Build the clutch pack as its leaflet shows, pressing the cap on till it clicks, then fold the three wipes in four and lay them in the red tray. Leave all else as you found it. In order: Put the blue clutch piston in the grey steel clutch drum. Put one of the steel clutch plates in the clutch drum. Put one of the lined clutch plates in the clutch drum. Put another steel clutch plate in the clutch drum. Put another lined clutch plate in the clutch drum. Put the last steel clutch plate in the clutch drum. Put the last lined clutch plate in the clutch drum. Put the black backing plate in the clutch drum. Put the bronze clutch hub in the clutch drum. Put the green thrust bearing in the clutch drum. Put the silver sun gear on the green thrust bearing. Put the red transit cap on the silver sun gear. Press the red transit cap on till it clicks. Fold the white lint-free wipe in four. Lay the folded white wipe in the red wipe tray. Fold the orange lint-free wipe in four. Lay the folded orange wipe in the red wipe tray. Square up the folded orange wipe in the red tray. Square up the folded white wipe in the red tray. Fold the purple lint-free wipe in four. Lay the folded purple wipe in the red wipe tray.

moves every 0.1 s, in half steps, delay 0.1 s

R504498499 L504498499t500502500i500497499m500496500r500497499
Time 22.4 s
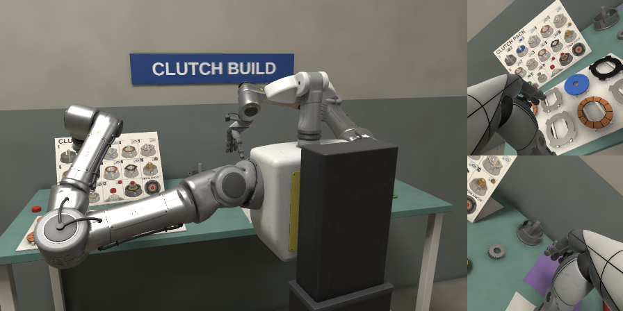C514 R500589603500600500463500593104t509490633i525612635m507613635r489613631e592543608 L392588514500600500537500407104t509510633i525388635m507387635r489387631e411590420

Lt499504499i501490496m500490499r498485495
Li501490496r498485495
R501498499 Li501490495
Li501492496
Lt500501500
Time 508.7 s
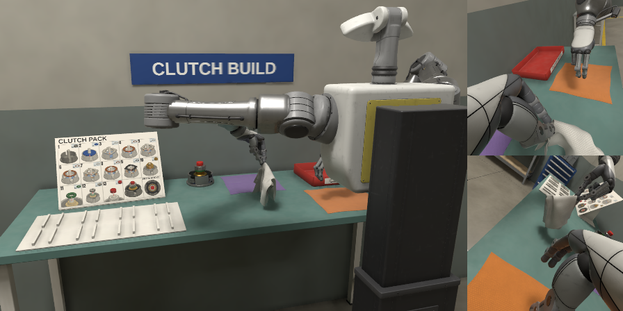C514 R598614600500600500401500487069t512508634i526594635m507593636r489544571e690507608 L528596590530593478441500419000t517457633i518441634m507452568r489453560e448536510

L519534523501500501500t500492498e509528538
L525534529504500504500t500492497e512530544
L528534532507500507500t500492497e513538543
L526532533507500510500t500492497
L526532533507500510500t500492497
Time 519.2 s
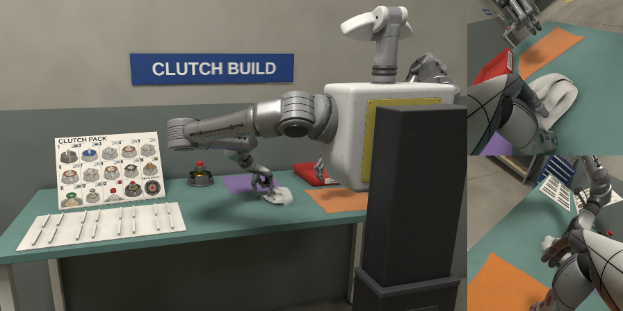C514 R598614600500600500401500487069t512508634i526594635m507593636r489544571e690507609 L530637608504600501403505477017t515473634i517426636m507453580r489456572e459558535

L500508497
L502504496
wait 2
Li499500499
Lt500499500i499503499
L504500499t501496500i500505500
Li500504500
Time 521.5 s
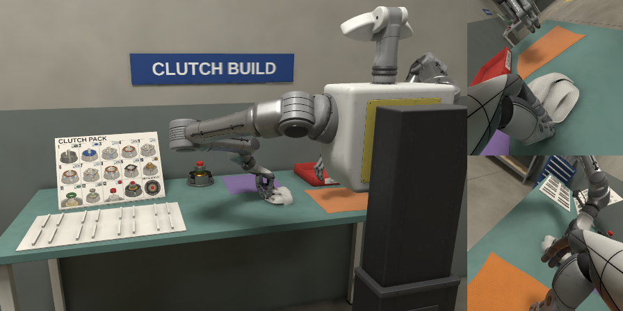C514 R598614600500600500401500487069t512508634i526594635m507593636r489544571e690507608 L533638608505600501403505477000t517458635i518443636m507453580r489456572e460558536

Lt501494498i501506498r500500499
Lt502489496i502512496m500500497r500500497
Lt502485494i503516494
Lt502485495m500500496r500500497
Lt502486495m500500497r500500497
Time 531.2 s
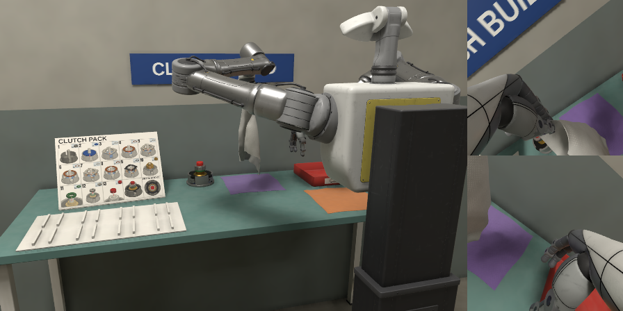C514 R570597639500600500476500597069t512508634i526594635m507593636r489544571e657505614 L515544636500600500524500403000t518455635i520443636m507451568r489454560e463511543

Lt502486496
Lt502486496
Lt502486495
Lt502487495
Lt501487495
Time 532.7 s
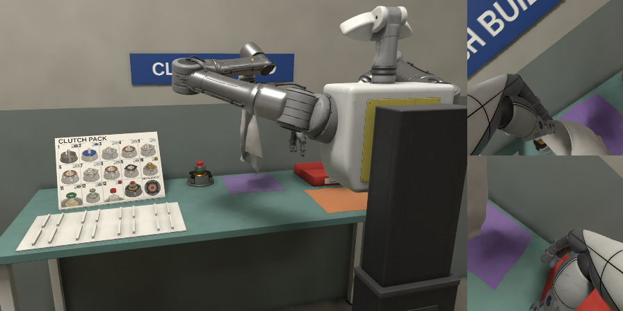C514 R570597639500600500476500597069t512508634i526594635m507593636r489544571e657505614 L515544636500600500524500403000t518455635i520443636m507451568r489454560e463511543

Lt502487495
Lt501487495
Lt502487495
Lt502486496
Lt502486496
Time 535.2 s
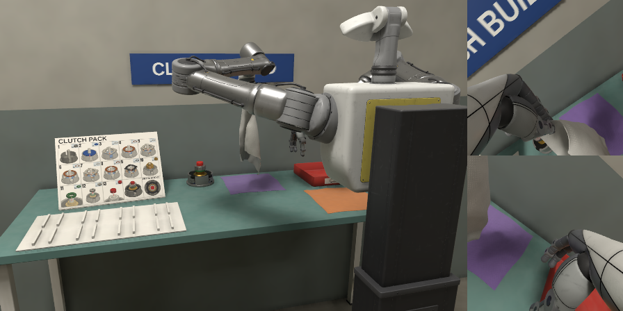C514 R570597639500600500476500597069t512508634i526594635m507593636r489544571e657505614 L515544636500600500524500403000t518455635i520443636m507451568r489454560e463511543

Lt502487495
Lt501487495
Lt502487495
Lt502486495
Lt502486496
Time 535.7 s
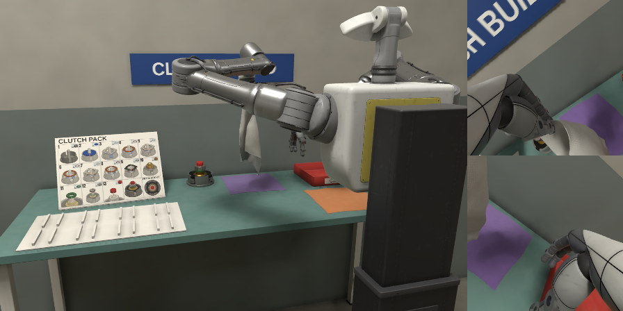C514 R570597639500600500476500597069t512508634i526594635m507593636r489544571e657505614 L515544636500600500524500403000t517455635i520443636m507451568r489454560e463511543

Lt502486496
Lt502486495
Lt502487495
Lt501487495
Lt502486495
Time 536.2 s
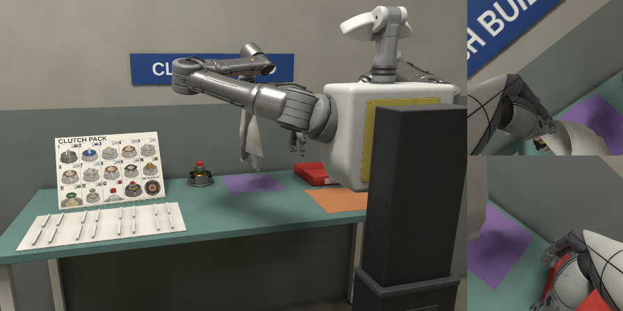C514 R570597639500600500476500597069t512508634i526594635m507593636r489544571e657505614 L515544636500600500524500403000t518455635i520443636m507451568r489454560e463511543

Lt502486496
Lt502486496
Lt502486495
Lt502487495
Lt501487495
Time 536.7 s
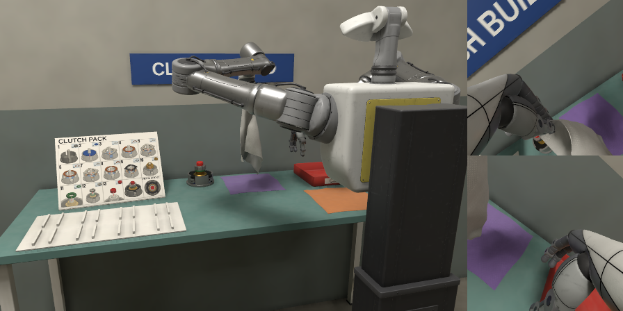C514 R570597639500600500476500597069t512508634i526594635m507593636r489544571e657505614 L515544636500600500524500403000t518455635i520443636m507451568r489454560e463511543

Lt502487495
Lt502486495
Lt502486496
Lt502486496
Lt502486495
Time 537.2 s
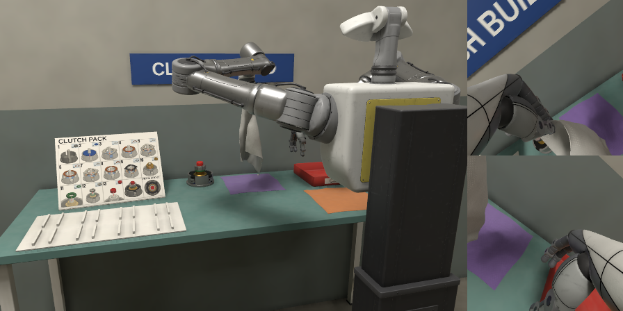C514 R570597639500600500476500597069t512508634i526594635m507593636r489544571e657505614 L515544636500600500524500403000t518455635i520443636m507451568r489454560e463511543

Lt502487495
Lt501487495
Lt502486495
Lt502486496
Lt502486496
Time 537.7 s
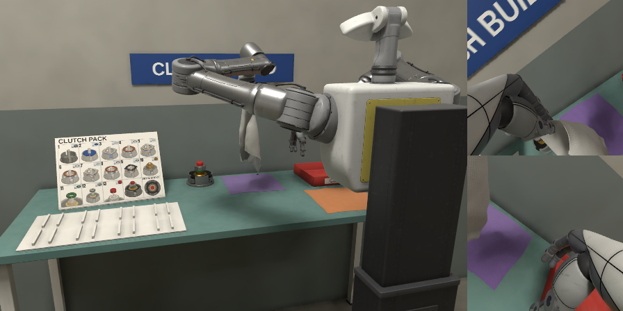C514 R570597639500600500476500597069t512508634i526594635m507593636r489544571e657505614 L515544636500600500524500403000t518455635i520443636m507451568r489454560e463511543

Lt502486495
Lt502487495
Lt501487495
Lt502487495
Lt502486495
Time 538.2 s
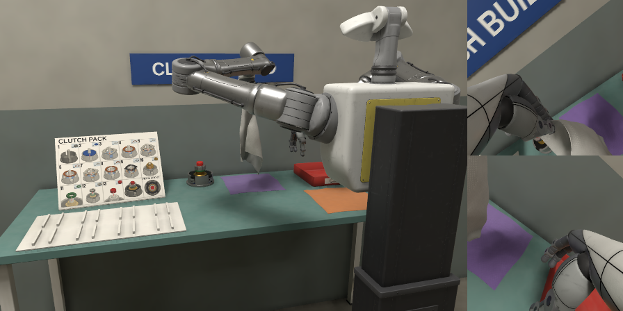C514 R570597639500600500476500597069t512508634i526594635m507593636r489544571e657505614 L515544636500600500524500403000t518455635i520443636m507451568r489454560e463511543

Lt502486496
Lt502486496
Lt502486495
Lt502487495
Lt501487495
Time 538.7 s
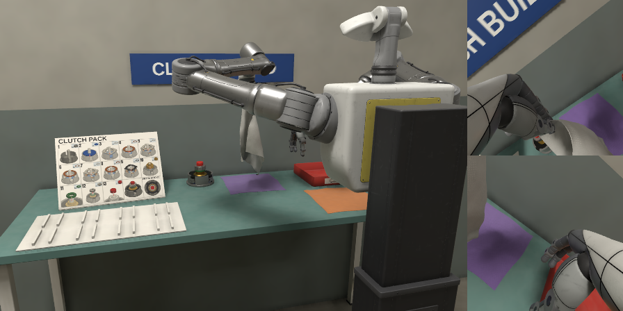C514 R570597639500600500476500597069t512508634i526594635m507593636r489544571e657505614 L515544636500600500524500403000t518455635i520443636m507451568r489454560e463511543

Lt502486495
Lt502486496
Lt502486496
Lt502486495
Lt502487495
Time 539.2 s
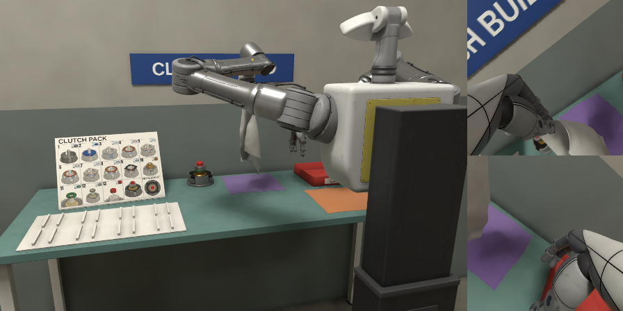C514 R570597639500600500476500597069t512508634i526594635m507593636r489544571e657505614 L515544636500600500524500403000t518455635i520443636m507451568r489454560e463511543

Lt501487495
Lt502487495
Lt502486495
Lt502486496
Lt502486496
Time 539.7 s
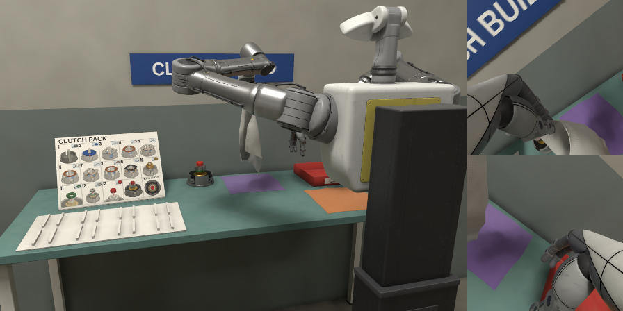C514 R570597639500600500476500597069t512508634i526594635m507593636r489544571e657505614 L515544636500600500524500403000t517455635i520443636m507451568r489454560e463511543

Lt502486495
L503498497500502500500t502487495
L504498496500506500500t501487495
L504498493500512500500t502486495
L504500493500520500500t502486495e495502491
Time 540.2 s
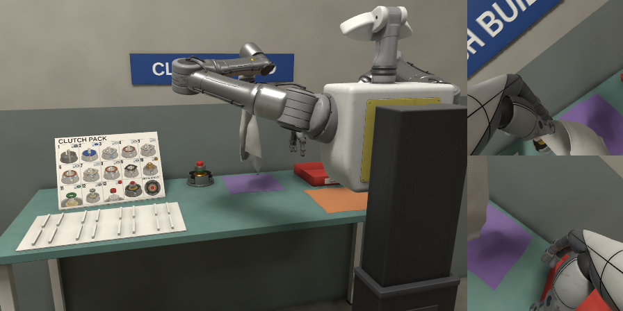C514 R570597639500600500476500597069t512508634i526594635m507593636r489544571e657505614 L515544636500600500521500402000t518455635i520443636m507451568r489454560e463511542

L506500492500528500500t502486495e492500486
L506500489500534500500t501486495
L507500487500538500500t501486495
L509502489501538499500t501486495
L506502489501538499500t501486495
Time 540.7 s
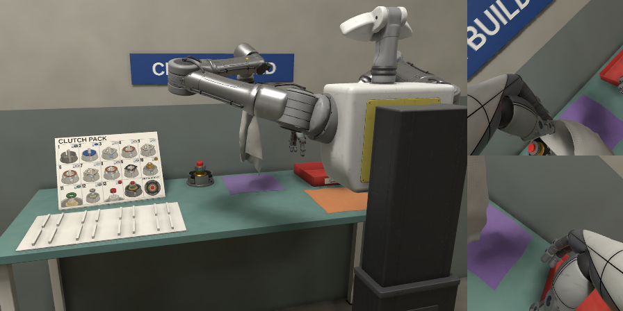C514 R570597639500600500476500597069t512508634i526594635m507593636r489544571e657505614 L516545634500600500492500400000t517455635i520444636m507451568r489454560e460512537

L506500489500538500500t501486495
L509502489500538500500t501486495
R503498500499498501500 L509502489499536499500t501486495
R501500501499494501500 L506502489499536499500t501486495
R500500503499490501500 L507500490500538500500t501486495
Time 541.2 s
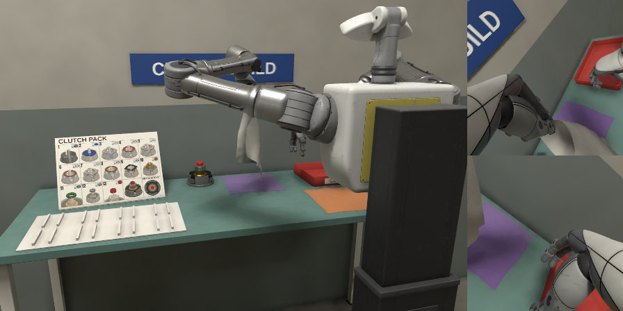C514 R570597640500600499475501597069t512508634i526594635m507593636r489544571e658506614 L517546631500600500458500409000t517455635i520444636m507451568r489454560e458513535

R498500507496486501500 L509500489500538500500t501486495
R497498508494480503500 L507502487500536500500t501486495
R496498510493476504500 L507502487500536500500t501486495e504504510
R494498511493474504500 L507502490500538500500t501486495
R494500514493474504500 L509500489499538499500t501486495
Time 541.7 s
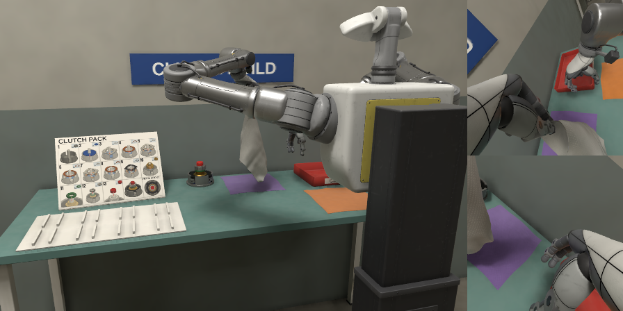C514 R569597642499600494459505591069t512508634i526594635m507593636r489544571e661506614 L518547629500600500430500429000t517455635i520444636m507451568r489454560e458515536

R495500513493474504500 L509502489499538499500t501486495
R494500511491474503500e499496499 L506502489500538500500t501486495
R494500511491472503500e490492498 L506502489500538500500t501486495i500514495
R493500513491472505500e487492498 L507500487499536501500t501486495
R493498513491474505500e484492498 L507500487499536501500t502486495
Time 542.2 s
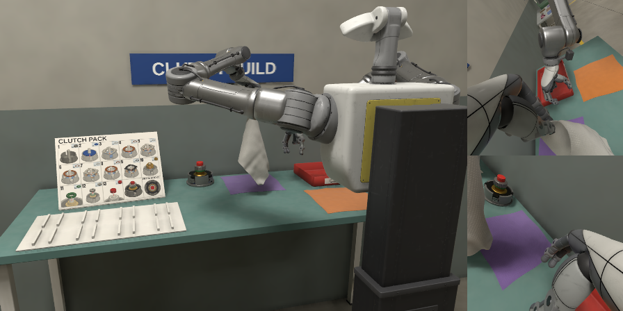C514 R566598645499599487437510577069t512508634i526594635m507593636r489544571e661505614 L519548626501600500409501458000t517456635i518444636m507451568r489454560e460518541

R494500511493474504500 L509502489499538501500t502485495
R494500511493474504500 L507502490500538500500t502485495
R491500511491474503500 L507502490500538500500t502485495
R491500511493474504500 L506502489499536501500t502485495
R490500510493472504500 L509502489499536501500t502485495
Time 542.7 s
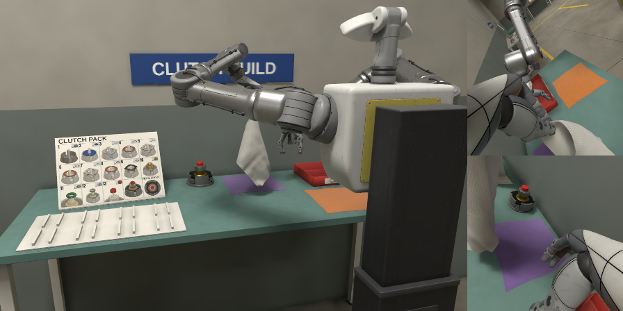C514 R564598648500598479422513561069t512508634i526594635m507594636r489544571e657503614 L520549624501600501401501488000t517457635i518445635m507451568r489454560e463521546

R490502510491472503500 L509502489499538501500t502485495e522506532
R490502507491472503500 L509502489499538501500t502485495e523502533
R488502508493474504500 L507500490499538501500t502485495e525502532
R486502508493474504500 L509500489500538500500t502485495
R483502505493472504500 L507502487500536500500t502485495
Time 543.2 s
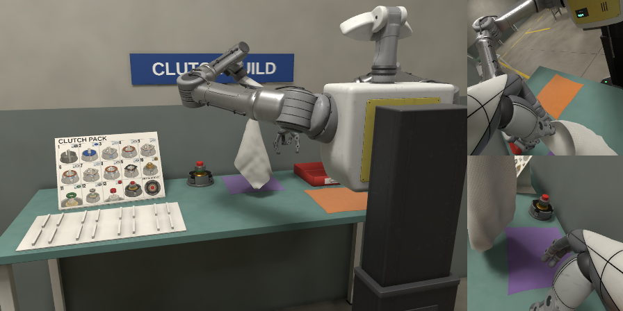C514 R560599651503596472408513536069t512508634i526594635m507594636r489544571e655520617 L522550621500600500403500526000t517457635i518445635m507451568r489454560e468522554

R482502504493472504500 L507502487499536501500t502485495
R479502504491474505500 L506502489499538501500t502485495
R476504504490474504500 L507502490499538501500t502485495
R472506499490474504500 L509502489499538501500t502485495e526496527
R466506496491474505500 L507500487500536500500t502485495e523484525
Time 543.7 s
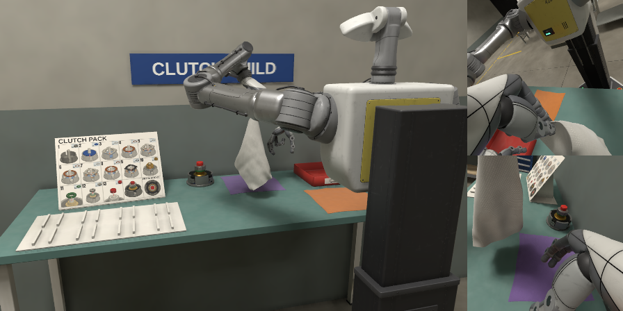C514 R554600653507593465401511510069t512508634i526594635m507594636r489544571e641533617 L523551619500600500418500557000t517457635i518445635m507451568r489454560e474523560

R461504493491476505500 L507500487500536500500t502485495e524478522
R456500495493478507500 L507502487500536500500t502485495e522478517
R465502489494484506500 L506500489501532501500t502485495e521482519
R483508480496492501500e405530453 L504500490499526501500t502485495e519488515
Re472526482 L506498492499518501500t502485495e517494512
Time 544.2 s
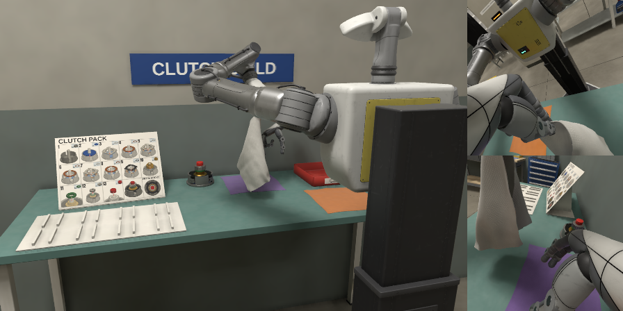C514 R544601654508591460400505492069t512508634i526594635m507594636r489544571e614539608 L524552617501600500438500578000t517457635i518445635m507451568r489454560e477518562

Lt502485495
Lt502485495
Lt502485495
Lt502485495
Lt502485495
